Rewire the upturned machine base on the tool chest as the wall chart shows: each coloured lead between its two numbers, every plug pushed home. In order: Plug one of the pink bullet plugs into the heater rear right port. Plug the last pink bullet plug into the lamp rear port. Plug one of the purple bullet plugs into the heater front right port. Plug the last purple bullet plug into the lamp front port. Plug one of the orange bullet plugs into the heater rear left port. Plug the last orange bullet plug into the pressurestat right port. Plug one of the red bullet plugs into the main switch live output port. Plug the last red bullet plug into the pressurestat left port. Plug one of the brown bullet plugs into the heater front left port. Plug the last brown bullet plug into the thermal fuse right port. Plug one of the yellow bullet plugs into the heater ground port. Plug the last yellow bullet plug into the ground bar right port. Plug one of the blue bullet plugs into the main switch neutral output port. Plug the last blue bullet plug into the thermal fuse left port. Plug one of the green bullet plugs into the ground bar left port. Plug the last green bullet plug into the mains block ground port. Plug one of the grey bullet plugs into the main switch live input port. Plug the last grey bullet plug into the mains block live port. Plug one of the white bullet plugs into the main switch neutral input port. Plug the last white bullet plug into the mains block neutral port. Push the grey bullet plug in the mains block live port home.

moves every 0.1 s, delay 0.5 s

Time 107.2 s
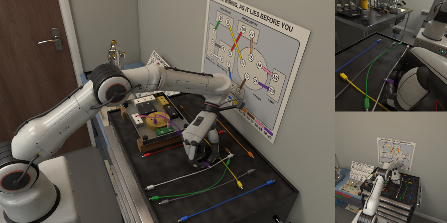C537 R535686416521590463417497444001t525550653i526583655m509561600r486558590l470556581e458601415

R499495499t499503500m500501496r499501496l500501497
R498491499m500501497l500501497
R499488499t500501500i500498499m500502498r500502498
R499486499m500501501r500502501l501500501
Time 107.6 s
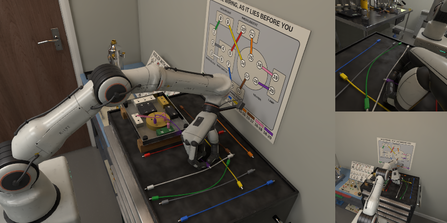C537 R535686415521591463417497444000t526552652i526580655m509562595r486558585l470557577e458601415

R499484499t500501500m500500503r500501502l501499503
R499487499m500499504r500500503
R499494499t500501500r500499502
R500498499
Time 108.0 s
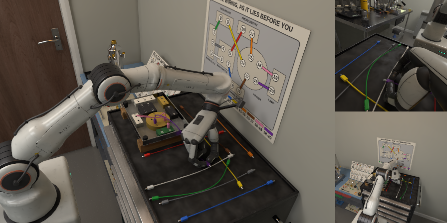C537 R535684415521591463417496444000t525553653i526580656m509563590r486559581l469559573e458601415

Rm500500501l500500501
hold
R497491500502500499500m500500501r500500501
R495476502505500498500t500501500m500500501l501499501
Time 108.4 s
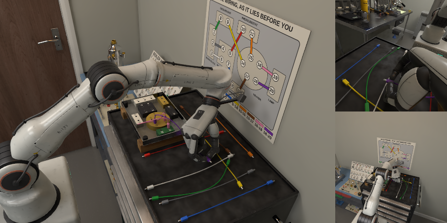C537 R535678415521591463417497444000t525552653i526580656m509562593r486560583l470558575e457599414

R492460503510501496500
R490451503517503496500t500502500
R490447503523505496500r500500499l500501499
R490447503526506496500t501503499i501497498m500501499r499501498
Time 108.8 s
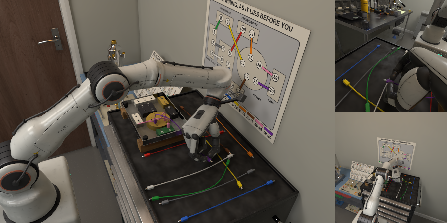C537 R535678415521591463417496444000t525552654i526580656m509562594r486559584l469558576e457599414

R490446504529506495500t501503499i501496498m500501497r499501497l500501498
R489447504530505495500t501504499m500501496r500501497l500501497
R484450507530505495500t500503499r500501497
R478455512530504496500m500501498
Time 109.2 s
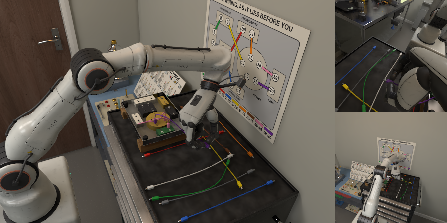C537 R532660418526595481416512447000t525552654i526580656m509562595r486559585l470557577e449587409

R471464517530504498500m500501498r500501498
R464478522529503502500
R459490526528503505500
R456499528526504507500
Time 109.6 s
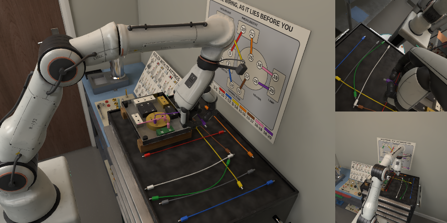C537 R528638422533592519414538465000t525553654i526580656m509563591r486560582l469559574e437572396

R458510526524506510500
R462524523522507514500
R472538517519508517500
R484548510516510519500
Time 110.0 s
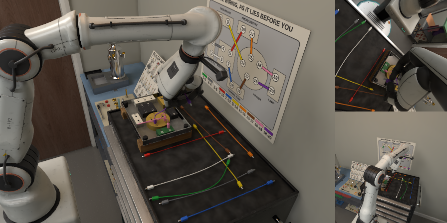C537 R514624433536576554413549490000t525553654i526580656m509564589r486561580l469559573e419563386

R493551504511508518500
R497550500504504516500
R499543499500501512500
R500535500499500509500
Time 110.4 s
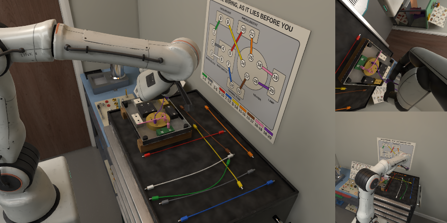C537 R499627444534561572408537512000t525553654i526580656m509564589r486561580l469559573e406559382

R499521500499500506500
R499509499
hold
R499499499t499502499i500497499m500499501r499500500
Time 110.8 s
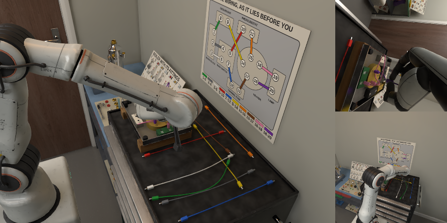C537 R494651447526558577404507527000t525553654i526580656m509564589r486561580l469559573e416561382

Rt499501500i500498500m500499503r500499502l501499502
Rm500499505r500499504l501499503
Rm500499505r500499504l501499503
R499499500r500499503l501499503
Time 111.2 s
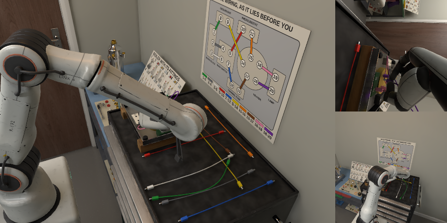C537 R494659447521560577404500527000t525553654i526580656m509564589r486561580l469559573e424565383

hold
hold
Rm500500502r500500501
hold
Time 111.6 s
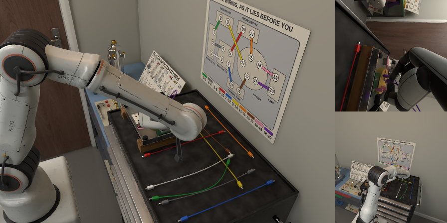C537 R494659447522561577404500527000t524553654i526580657m509563593r486560583l469558575e424564383

R499501500t500503499i500497498
R498506501t501504499i501495498m500500498r500500498l500501498
R498511501m500500496r500501496l500501497
R498510500m500500496
R499507500t500504498m500501496r499501497l500501497
R499504499m500501497r499501497
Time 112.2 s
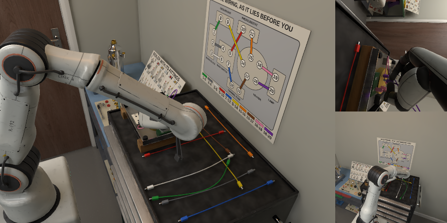C537 R494659448522561577404500527000t524553654i526580657m510562596r486559586l470557578e424564383

R499502499i501495497m500501497l500501498
R499502497t501505498i501494497
R500502496t501506498i501493496r500501499
R500501496t501507498i501492496
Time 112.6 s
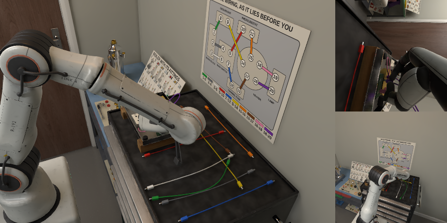C537 R494663448521561577404500527000t525553654i526580657m510562593r486560582l469558575e426565383

R499501496t501508497i502491495
R499502497t501509497i502490495
R500502498t501509496i502489494
hold
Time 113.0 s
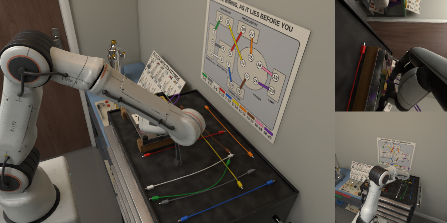C537 R494664447522561577404500527000t524554654i526580657m510564589r485561580l468559572e426565383

Rt502509496
hold
hold
R500503499t502514493i503485491
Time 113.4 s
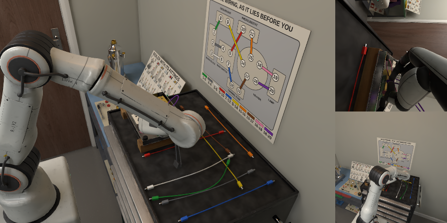C537 R494664446522560577404500527000t524554654i526580657m510564589r486561579l468559572e426565383

R501506500t503516492i504483490
R501507499i504482490
R501507498i502482489
R501508498i495484490
R502511499
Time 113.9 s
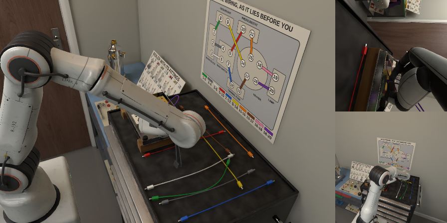C537 R494664446522560577404500527000t524554654i526580657m510564589r486561579l468559572e426565383

R502509500
hold
R502504500
R502503500
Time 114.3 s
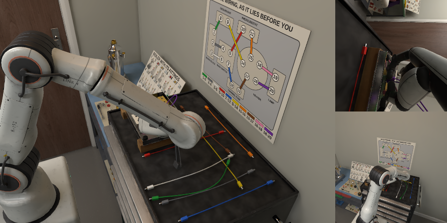C537 R494665447521560577404499527000t524555653i537578656m510564589r486561579l468559572e427566383

hold
hold
R502503501t505513494i498485492
R503503502t505511495i498486493
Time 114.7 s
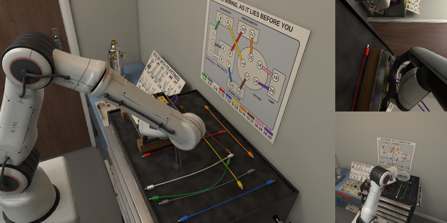C537 R494666446521561577404499527000t521556653i531580656m510564589r486561579l468559572e428566383

R503503503t505510495i498487493
R503502504t505510495i500487493
R502502504
Rt503511496i502488494
Rt503511496
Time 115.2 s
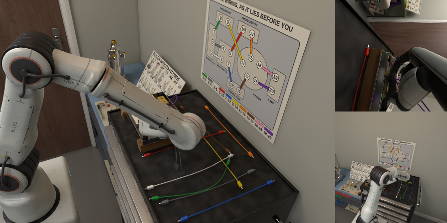C537 R494666446521561576404500527000t521556653i529580657m510564589r486561579l468559572e427566383

Rt503510496
hold
Rt503512495i502487494
R501502503t504519491i504481490
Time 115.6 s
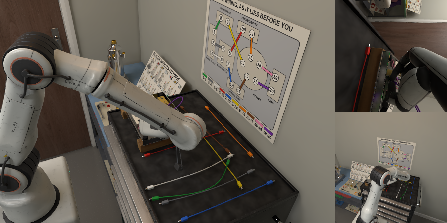C537 R494667446521561577404500527000t523554654i526580656m510564589r486561579l468559572e428566383

R501503503t504520490i504480489
R500504503
R500505503
Rt504514493i503485492m499499504r500499502l501499502
Rt503503498i500496497m499499508r500498506l501498505
Rt502495501i499503500m500497512r500495510l502496509
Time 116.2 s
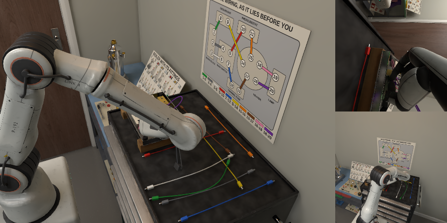C537 R494667446522561577404500527000t523554654i526580656m510564589r486561579l468559572e428566383

Rt502494502i498505501m500498511r500497511l501498509
Rt501494502m500498506r500499507l501499506
R500501501i498506503m500500503r500500503
R500491502t501496502m500501502r500500502l500500502
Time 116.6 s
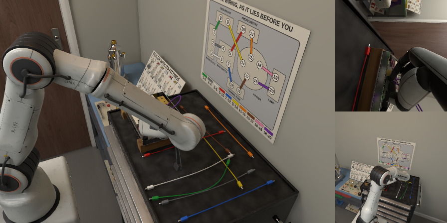C537 R494667446522560577404500527000t522554653i527580657m509563590r486561580l469559573e428566383

R499482503t502497501i499505502
R499484502t501500500i500500499m500502502
Rt500502499i501498499
Ri500497499l501500500
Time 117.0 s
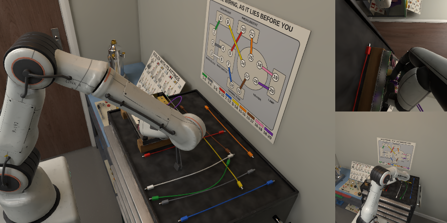C537 R494667447522561577404500527000t524550654i526582655m509560603r486557592l470556583e428566383

Rt499503500i500497500
Rt499504500i500495500
Ri501495500
Rt500503500i501495500
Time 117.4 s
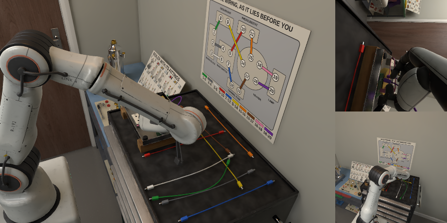C537 R494662448522561576404500527006t525547655i525587657m509561605r486557594l469556585e425565383

Rt500503500i500495500
Rt501499500i500499500
Rt501506497i501493496m500500498r500501498l500500498
Rt502513493i503487492m500499495r500500496l500500496
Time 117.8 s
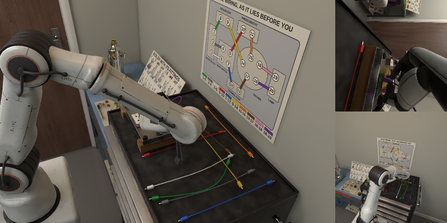C537 R494662448522561577404500527001t524550655i525583657m509562606r486557594l470556585e426565383

R499500500t503519490i504482489r500500496l501500496
R499502500m500500495r500500496l501501496
R499504500t503518491i504483490m500500495r500500496l501501496
R500506501t503520490i504482489r500501496
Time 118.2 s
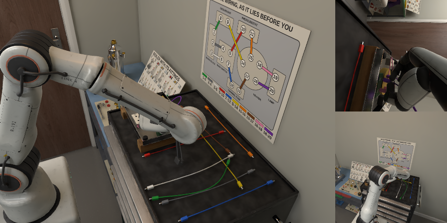C537 R494662448522561577404500527000t524552655i526579658m509562606r486557594l470556585e426565383

R500508502m500500496r500501496l500501497
R499509501m500500496r500501496l500501497
R499509499m500500496r500501496l500501497
R500509499m500500496r500501496l500501497
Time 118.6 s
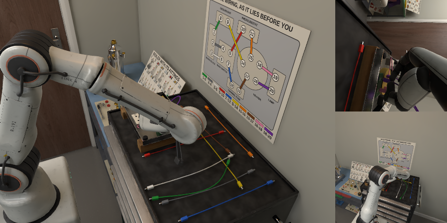C537 R494662448522560577404500527000t524554654i526577656m509561601r486557589l470556580e426565383

R502509499
R501508501m500501497r499502498l500501498
R500506501
R499504501m500502498r499502499
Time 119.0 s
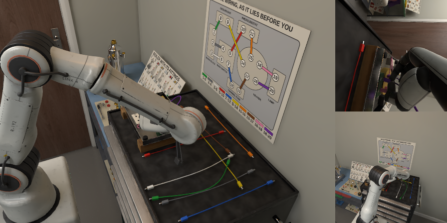C537 R495663448522560577404500527000t523554653i526578656m510562595r486558584l470558576e426565384

R499502500
hold
hold
Rt504518490
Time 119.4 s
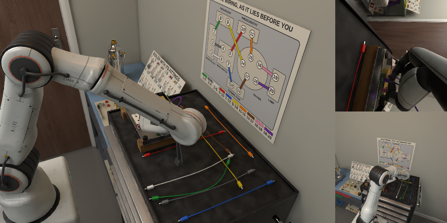C537 R495664448522561576404500527000t522555653i526578656m510562591r486559580l469559573e427566384

Rt504513494i503487493m499499504r500499502l501499502
Rt502503498i500498498m499499508r500499505l501499505
Rt501496501i499506501m499498514r500499509l502496509
R500503500t501494501i498507501m500499512r500498507l501497509
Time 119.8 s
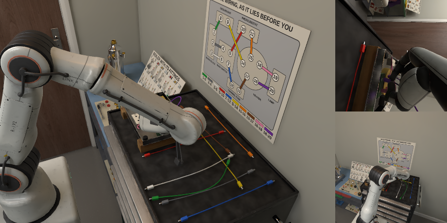C537 R495663448522561576404500527000t523554654i526578656m510564589r486560580l469559572e426565384

Rt502494502i499506501m500500508r500499503
R499500500501500500500r500500503
Rr500500503l500500502
Rt500499500m500500501
R500496498r500500502
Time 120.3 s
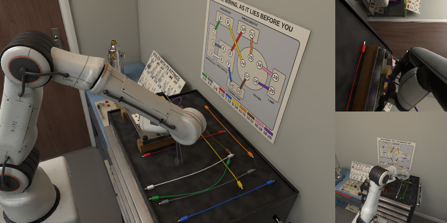C537 R495664448522561576404500527000t523553653i526581656m509561600r486559587l470556579e426565384

R500494496t499504500i500498500r500499502
R500495497t499505500i500495500
hold
Rt500503500i501495500
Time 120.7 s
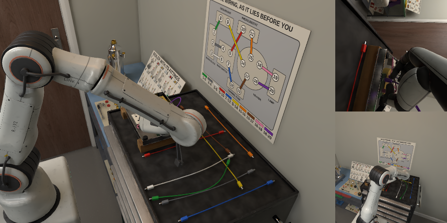C537 R495664448522560577404500527004t525548655i525586657m509562605r486558591l470555584e427566383

Rt501503500i501495500
Rt500503500i500500499
Rt500504500i500501500
Rt500502498i500496498
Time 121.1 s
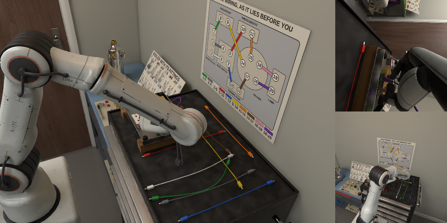C537 R495663447522560577404500527000t524552655i525583657m509561605r486557593l469555585e426565383

Rt501509495i502487495m500500496r500501497l501501497
Rt503516491i504481490m500499495r500500496l501501496
Rt503519489i504480488m500500495r500500496
R499502499t503518490i504481489m500500495r500500496l501501496
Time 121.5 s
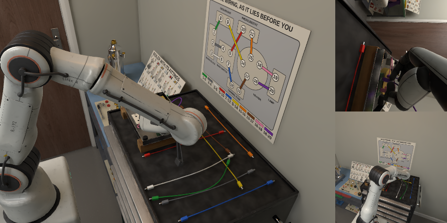C537 R495663447522560577404500527000t524555655i526581657m509562605r486557593l469555585e426565383

R498504499t502514492i503484491m500500495r500500496
R498506500t503516491i504482490m500500496r500501496l501501497
R498508501t503518490i504481489m500500496r500501496l500501497
R499508499t504519489i504480488m500500496r500501496l500501497
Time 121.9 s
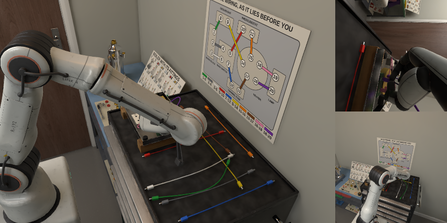C537 R495663447522560577404500527000t524555654i526579657m509561601r486557590l470556581e426565383

R501508498m500500496r500501496l500501497
R502509499m500501496r499501497l500501497
R502509501r499501497
R501509501
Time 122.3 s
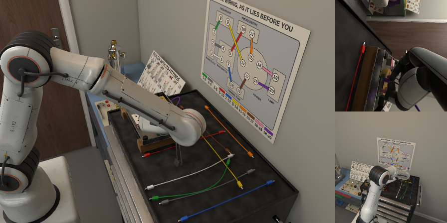C537 R494663448522560577404500527000t523556654i526579657m509561596r486558586l470557577e426565383

R500508501m500502499r500502499l500501499
R499506500
R499504499
hold
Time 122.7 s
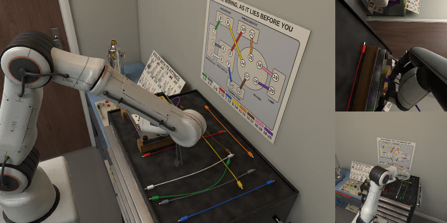C537 R495663447522560577404499527000t523556654i527579657m509562590r486559581l469559573e427566383

hold
Rt504517491i503481489m500499501l501499501
Rt503507496i501491494m500498507r500499502l501498505
Rt502497500i499502499m500499508r500497509l501497509
Rt502493501i499506500m499499513r500497512l501497510
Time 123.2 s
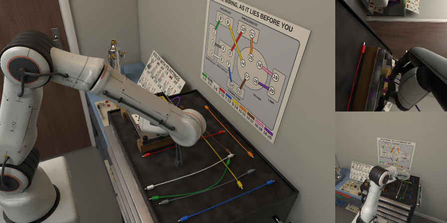C537 R494663447522560577404500527000t523556654i527579657m509564589r486560580l469560572e426565383

Rt502492501i499507501
Rt502493501i499506501m500500507r500500506l501499503
Rt501497500i500501500l500500502
Rt499500500i500499500m500500502l500500501
R499496499t499498500i500501500
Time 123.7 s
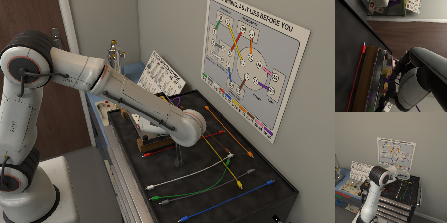C537 R494664447522560577404500527000t523554653i526580656m509562596r486558586l469557579e426565383

R498492497
R497487493499500500500
R496482489497500501500
R495478485495500502500
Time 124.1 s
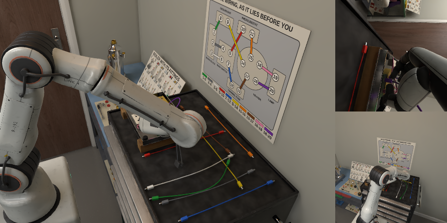C537 R494665447521560577404500527006t525547654i525586657m509562605r486557594l470555585e427566383

R494475481493500502500
R494471479491499503500
R494467480488499504500
R496463486490500500500t500506500i500495500
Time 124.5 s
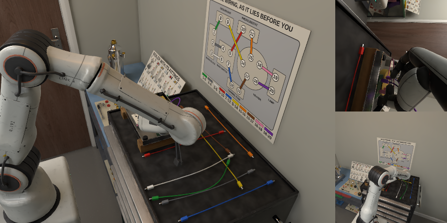C537 R494661445522561576404500527008t524545654i525587657m509562606r486557594l470556585e425565383

R499459495495500494500
R503460500495494486500i500494500
R508468501491483479500t500503500i500495499
R511477501486475476500
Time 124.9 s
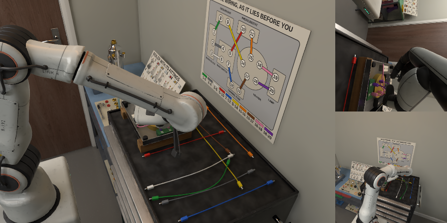C537 R491649436519570568404500527008t524545654i525588657m509562606r486557594l470556585e417562381

R513484501483472476500t500502500
R513489501481471478500t501502498i501495498m500500499r500500499l501500499
R514492501480470480500t500501500i500499500m500501500r500499500l501500500
R515494501478468481500t500502499i501497499m499500500r500500499l500500499
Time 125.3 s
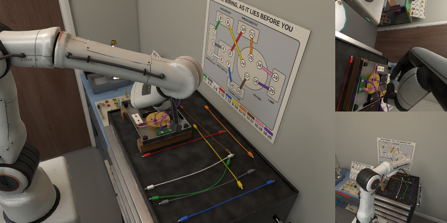C537 R492635434525574563404513524001t524551654i525583657m509562605r486557594l470556585e407559381

R515495500477469484500t500500501i500502501m499500501r500500501l500500501
R516496501476470486500
R517497501475469488500
R518498501473469490500
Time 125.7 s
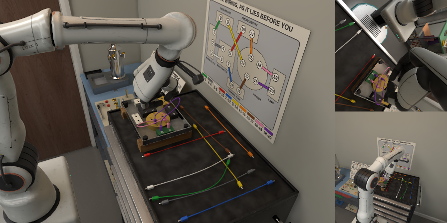C537 R498627434528579554418549471000t525553654i526579656m509561605r486557594l470556584e405559384

R519499501471470491500r500500499
R521500504473473493500
R523501509476478495500
R522504522482484495500
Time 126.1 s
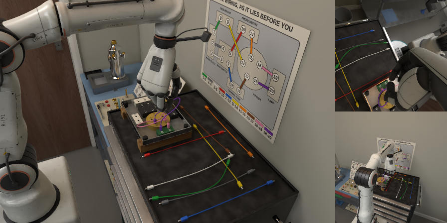C537 R505625433525589538455545423000t524554654i526580657m508562605r486557594l470555585e407560388

R519510541492491495500
R517514554498494495500
R517516558500495494500
R517515557501494494500i501500500
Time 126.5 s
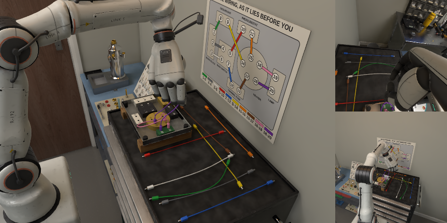C537 R514625433524596511499511401000t524553654i526580657m508562605r486557594l470556585e411562395

R517515557501493494500
R517515557502492493500
R517516558502491493500
R518520555502491493500i499500500
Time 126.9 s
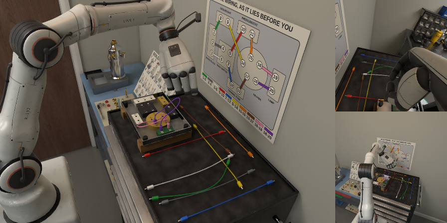C537 R522629451529596503513499401000t524553654i526580657m508562605r486557594l470556585e419567407

R519528549502492493500m501500500
R520538539503492493500i499500500
R520548529503492493500
R519553518503493494500
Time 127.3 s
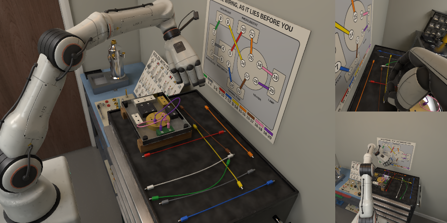C537 R530635477537593506522497402000t524553654i527580657m508562605r486557594l470556585e427578422

R517555511503494495500
R515551506502496497500
R512541503502497498500
R508528502
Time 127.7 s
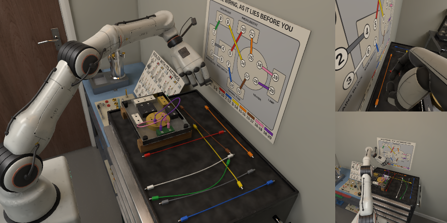C537 R538646495543590510531496405000t524553654i526580657m509562605r486557594l470556585e433592436

R503512500
hold
hold
R499500498
